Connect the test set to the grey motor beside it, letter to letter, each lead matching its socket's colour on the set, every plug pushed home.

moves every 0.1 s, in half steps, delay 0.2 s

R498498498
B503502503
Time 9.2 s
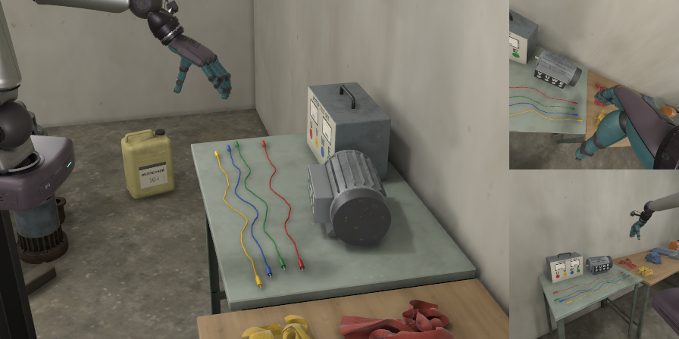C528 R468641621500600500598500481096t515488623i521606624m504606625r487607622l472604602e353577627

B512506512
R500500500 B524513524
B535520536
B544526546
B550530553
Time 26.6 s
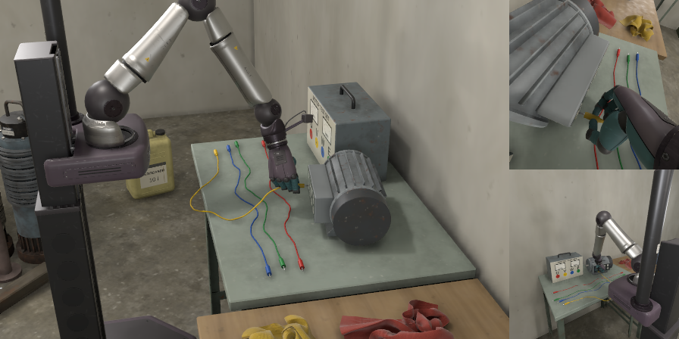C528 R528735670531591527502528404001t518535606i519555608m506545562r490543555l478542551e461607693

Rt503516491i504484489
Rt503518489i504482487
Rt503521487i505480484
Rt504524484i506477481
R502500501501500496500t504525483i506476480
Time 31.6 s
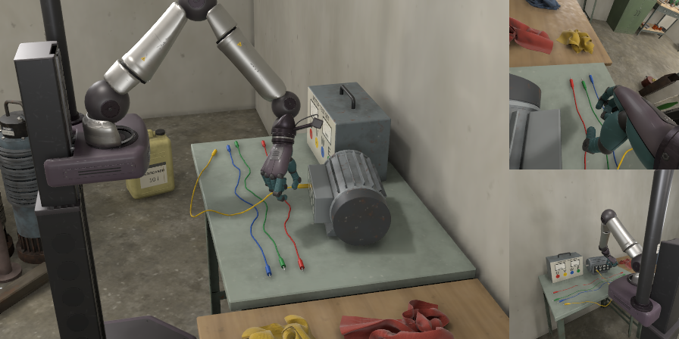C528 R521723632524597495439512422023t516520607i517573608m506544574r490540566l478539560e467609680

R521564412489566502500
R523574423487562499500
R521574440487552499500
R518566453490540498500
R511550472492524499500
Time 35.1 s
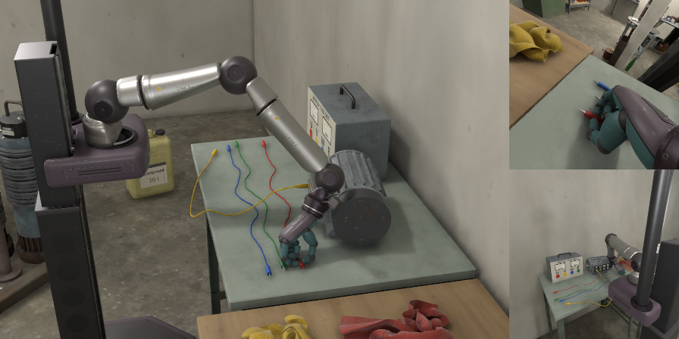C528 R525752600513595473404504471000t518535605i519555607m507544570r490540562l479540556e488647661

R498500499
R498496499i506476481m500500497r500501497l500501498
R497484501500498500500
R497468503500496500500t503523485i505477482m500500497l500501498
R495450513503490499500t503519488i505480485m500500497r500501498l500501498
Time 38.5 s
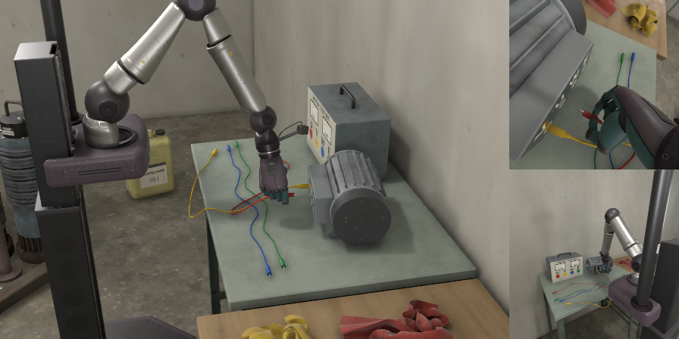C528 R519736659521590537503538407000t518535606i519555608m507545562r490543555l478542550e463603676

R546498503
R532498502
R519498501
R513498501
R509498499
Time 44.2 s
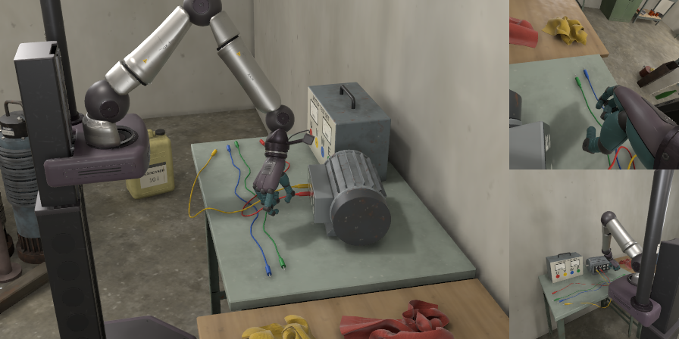C528 R515731630528596494432515428023t516521606i517573607m506543574r490540566l479539560e468610682

R475526409481568505500e555574468
R477528410481566505500e555578459
R477530410481566505500e552582449
R481534417483558506500e547586452
R484534431487548506500e538584463
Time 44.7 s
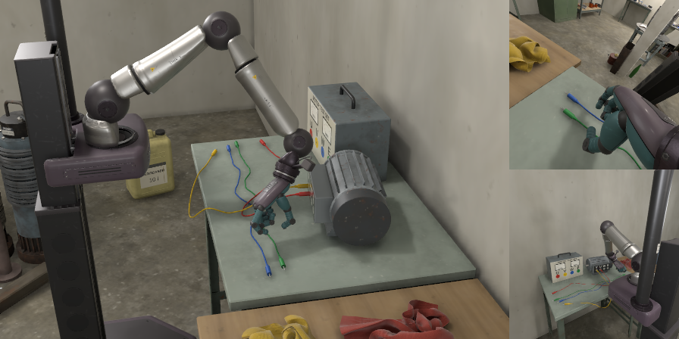C528 R510737610514594469405504469023t516521606i517573607m506543574r490540566l479539560e480626675

R488532453490534503500e529572481
R493524474e519552496
R495516490498508499500e509530504
R497508497
hold
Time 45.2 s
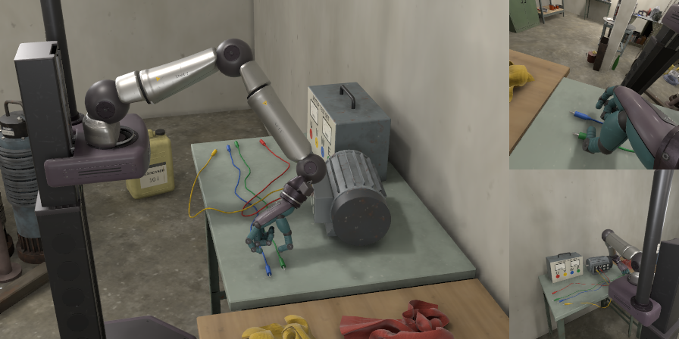C528 R507743600503592461400500492023t516521606i517573607m506543574r490540566l479539560e485639671

R500500500500500500500
hold
hold
R496504494500498500500t501505500i500495500
R491512486500496500500
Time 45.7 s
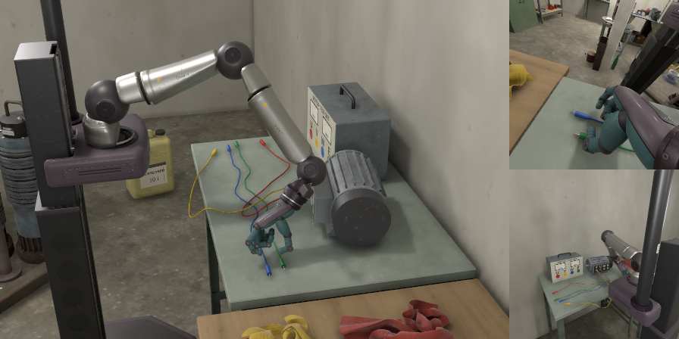C528 R507744599503592461400500493023t516521606i517573607m506543574r490540566l479539560e486640671

R486522475500492500500i500495500
R484530470500490500500t500502500i500495500
R485532473i501495500
R489530479500494500500t500502500i501495500
R494522487t500503500i500495500
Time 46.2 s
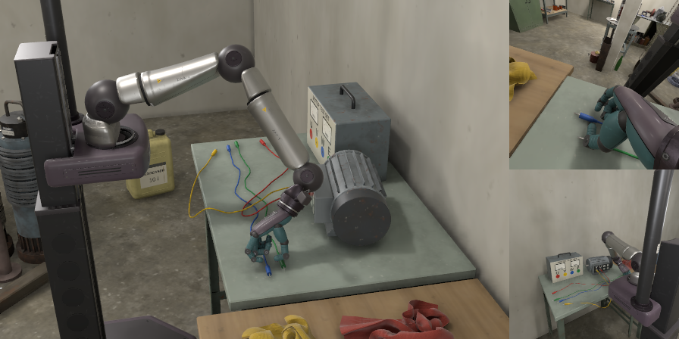C528 R505749595505592461401500488013t517526606i517566607m506543574r490540566l479539560e486643669

R496514494t500504500i500495500
R498512499t500504500i501495500
Rt499504500i501495500
R498510499t498503500i500495500
R497510501t498503500i500495500
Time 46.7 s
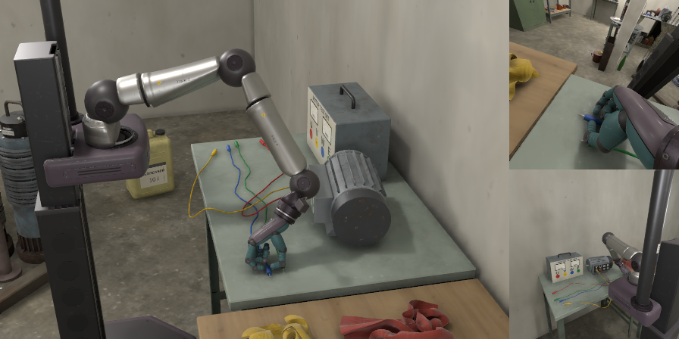C528 R505751593506592461401501486004t520532606i519558608m507543574r490540566l479539560e487644668

R499510502t498503500i501495500
Rt499508496i502491495m500500499r500500499l500500499
Rt501518489i504484488m500500497r500500497l501500497
R499504502t502525482i505477480
Rt502524483m500500497r500500497l501501497
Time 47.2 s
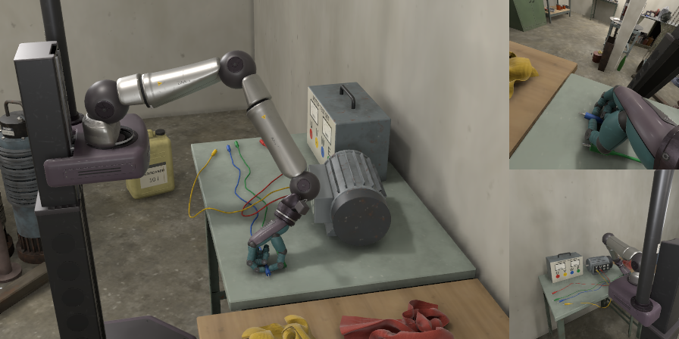C528 R504752593505592461401500487000t519534606i519555608m507543573r490540565l479539558e487645668

Rt503526482i506475480m500500497r500500497l501500497
Rm500500497l500500498
Rm500500497r500500497l500500498
R499502502
R499498502m500500497r499501497l500501498
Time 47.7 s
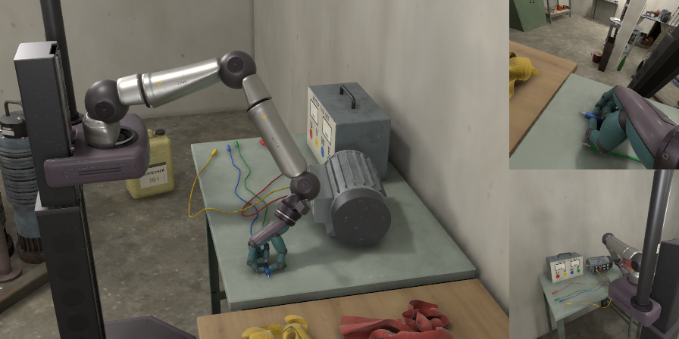C528 R505752593505592461401500486000t519535606i519556608m507543568r491540560l479539554e487645668

R499488502
R499470504500498500500m500500497l500501498
R501452515503490499500t503524483i506476480m500501498r500501498
R502442533505480498500t502520486i505479484m500501497l500501498
R507444554510466497500t501516490i504483488r500501498
R511450577513452494500t500512493i503487491m500501498
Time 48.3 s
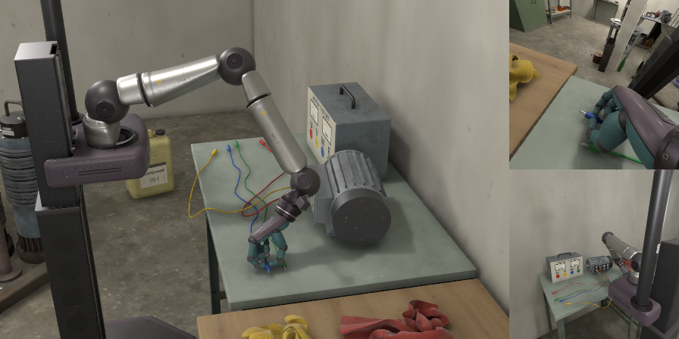C528 R505747595507592462401500483000t519535606i519555608m507544564r490541557l478541552e485639671

R514458591517442494500r500501499l500501499
R516464603519436495500m500501500r500502500l500501500
R516470603519434495500t501514492i503485490
R516472603520434493500t502517490i504483488e443422531
R516478596520434493500t501514492i503486490e444426517
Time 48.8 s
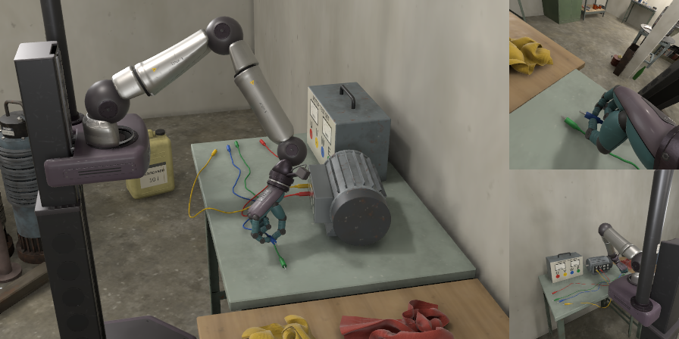C528 R508738613522595478415508448000t519535606i519555608m507545562r490543555l478542550e475621684

R514482585520434493500t502517490i504483488
R513488576520432493500t502516491
R513494567519432490500t501512493i503487491
R510496562519432490500
R510498557519434490500
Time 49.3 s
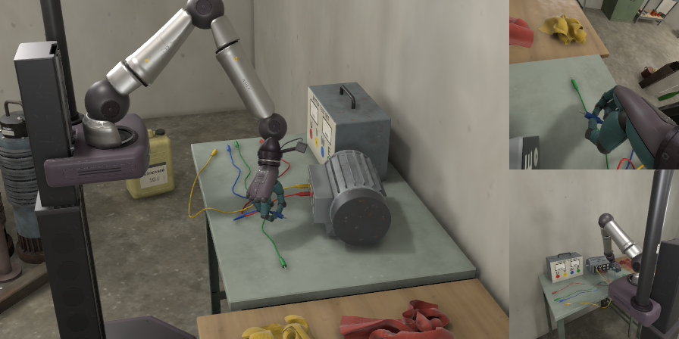C528 R512734633531595506450521416000t519535606i519555608m507546562r490544556l478543550e465607685

R514500553518438492500
R521504547516446491500
R527510536513460494500
R532512523508474495500
R530514512505486498500
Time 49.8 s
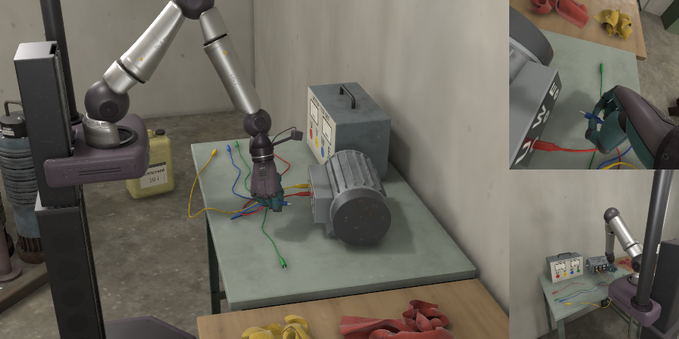C528 R516734646528591532493535406001t519535606i519555608m507546562r490544556l478543550e462602676

R524510505
R514506501
hold
hold
R498500499
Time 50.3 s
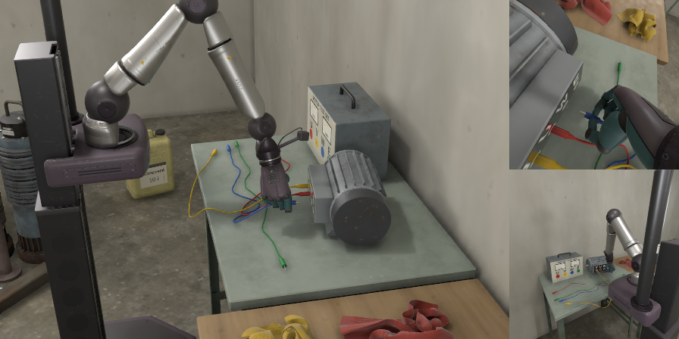C528 R521736648526589537502537407001t519535606i519555608m507546562r490544556l478543550e464604673

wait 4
R497500501
hold
hold
hold
R520496499
R537492499
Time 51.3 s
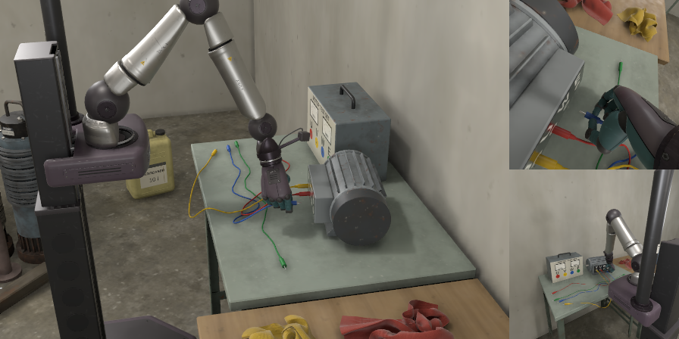C528 R521737649526589537502538407001t519535606i519555608m507546562r490544556l478543550e465604673

R540492501
R530496501500498500500
R517498500
R513498499
hold
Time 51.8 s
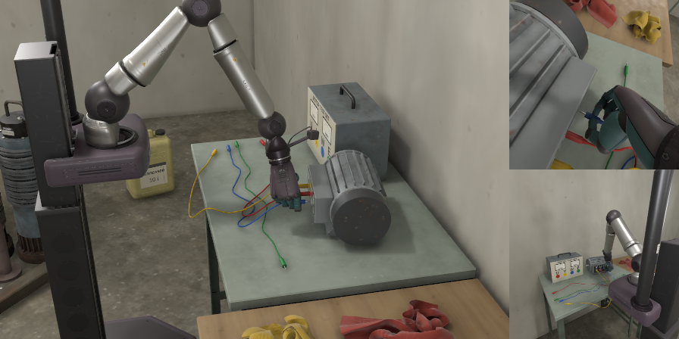C528 R528736649526589537503538407001t519535606i519555608m507546562r490544556l478543550e466605672

R504498500
Rt502514493i503486491m500500501l501499500
Rt502517490i504483488
Rt503519488i505481486
Rt503522486i505479484
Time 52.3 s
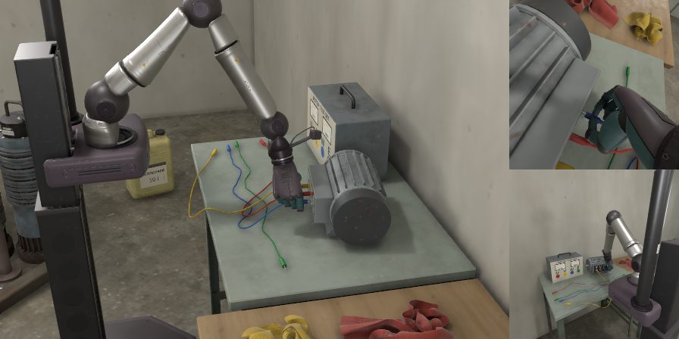C528 R529736649526589537503537407000t519535606i519555608m507546563r490544556l478542550e467606672

R503498499t503525483i506477480
R505498498499500502500t503526482i506476479
R510498497e505504487
R514498497e505504487
R518498498t504526482e507506488
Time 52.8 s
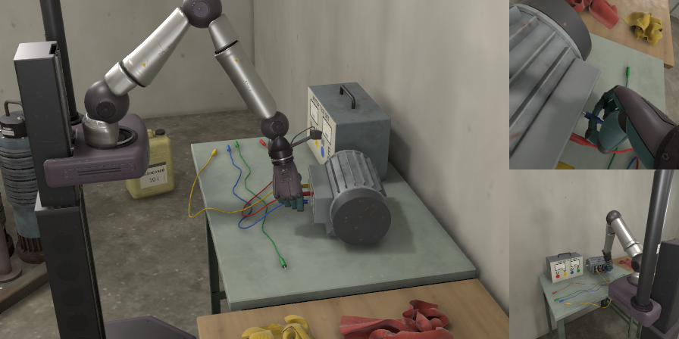C528 R529736649525590536502537407000t519535606i519555608m507546563r490544556l478542550e467606671

R518498498e507506494
R518498498e506506496
R522498500e508508497
R524498499e508508495
R528498500e508508495
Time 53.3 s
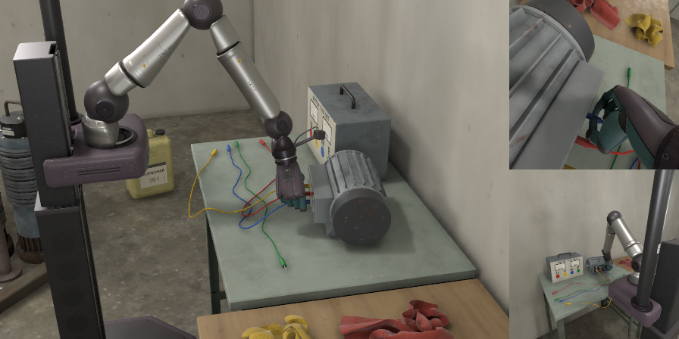C528 R531736649525590536502537407000t518535606i519555608m507546563r490544556l478542550e468607670

R530498499t504525481e508510495
R528498500e508510495
R501500498
hold
R496500499
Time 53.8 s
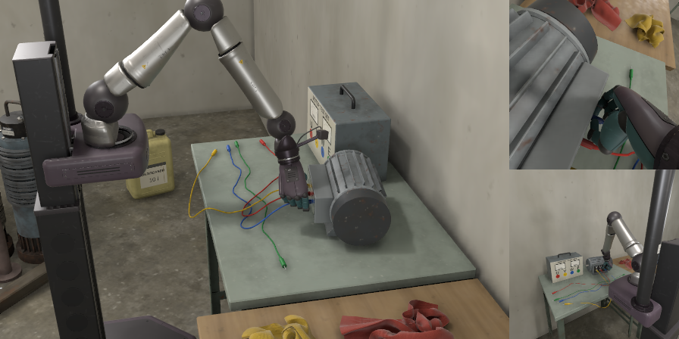C528 R532736649525590536502537407000t515536606i519555608m507546563r490544556l478542550e468608670

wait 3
R496498499
R494498498
hold
R494498498t504522485i505478482m500500499
Rt503518488i504481486m500500498r499501499l500501499
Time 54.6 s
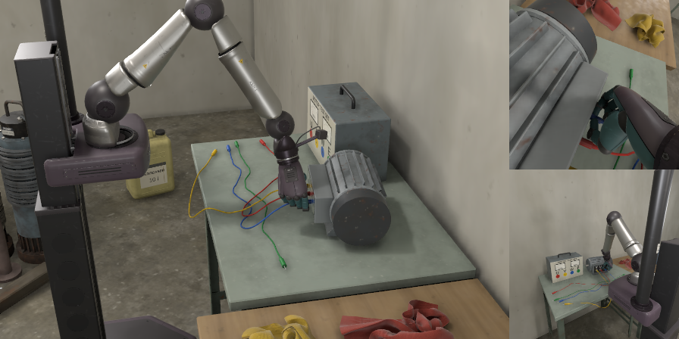C528 R532736649525590536502537407000t516536606i519555609m507546563r490544556l478542550e468607670

Rt502514491i503484489
Rt503517489i504482487r500500499
Rt503520487i504480485m500500501r500499500l500500501
Rt503518489i504482487
Rt501507496i502492496m500500501l500500501
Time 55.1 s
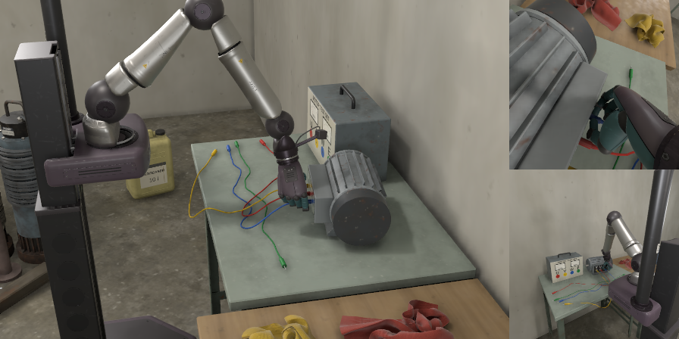C528 R532736649525590536502537407000t517535606i519555609m507546561r490544555l478543550e468607670

R496500499t500499500i500501500m500500499r500501500l500500499
R498500499t500497500i500503500
R500498500t500495500i499505500
R498496499t499485500i498517499m500499505r500499502l501498502
R497488497t499485501i497517499r500498503l501498506
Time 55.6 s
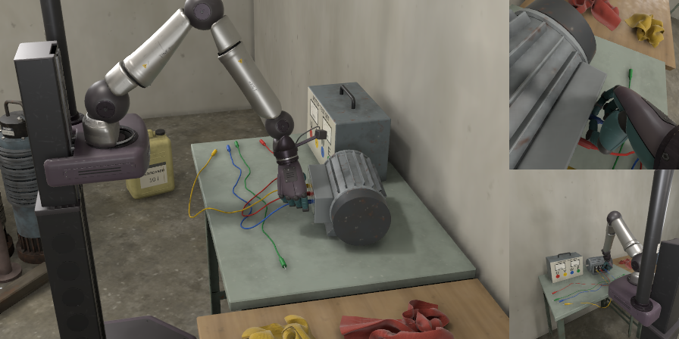C528 R532736649525590536502537407005t517532606i519558609m507546561r490544555l477542549e468607670

R488474493t500491501i498511499m500498508r500498505l501498507
R478458489500502500500t500499500m500499508r500498507
R466450483499508502500m499499507r500500504l500500502
R459452473497516503500r500501503l500500502
R457470462493532506500r500500502
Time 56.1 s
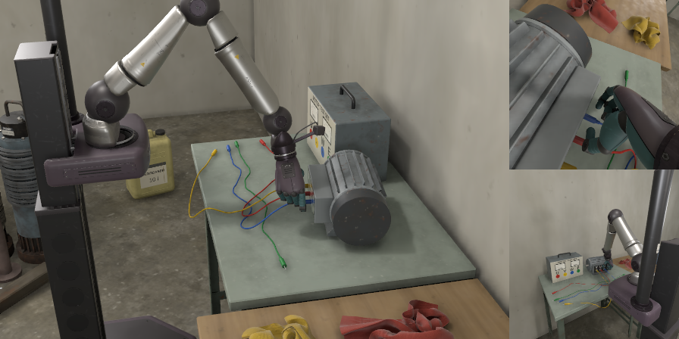C528 R529730647525590536501537407024t517520607i517574608m507543572r490541563l478540557e463602669

R461488451491546507500
R470508443486558508500l501500501
R477520437486564509500r500499501
R482526435483568511500e543550527
R482528435483570511500r500499501l500499501
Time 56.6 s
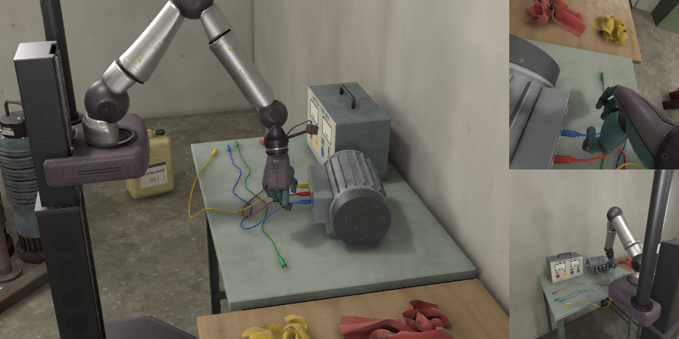C528 R522728637530593520468530410023t516521607i517574608m506543574r490541565l479540558e463603675

R484528436483570511500
R483526438483570511500r500500501
R485526440486570509500
R485528440486570509500
R486528441486568509500
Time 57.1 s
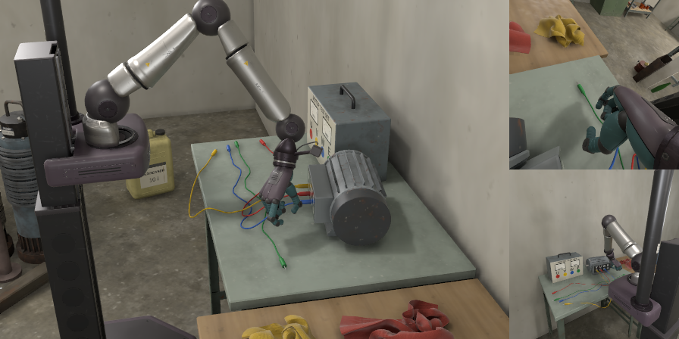C528 R518734622526596493425516435023t516521607i517574608m506543574r490540566l478539559e473616677

R488530444485566511500
R490532453487556510500
R491534462489544506500
R494530476494528504500
R495522485
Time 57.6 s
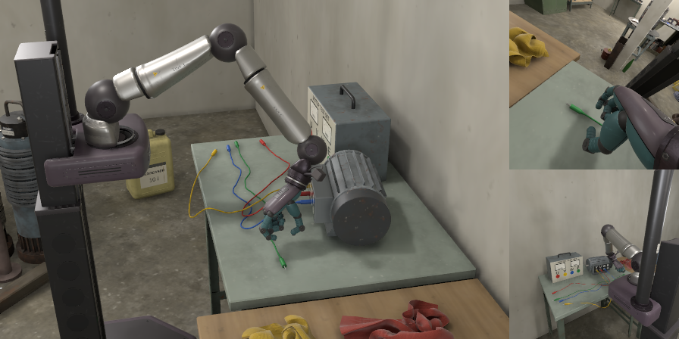C528 R516741610512596475404505474023t516521607i517574608m506543574r490540566l478539559e483632672

R497512492498506499500
hold
R498502499
R499500502500500500500
hold
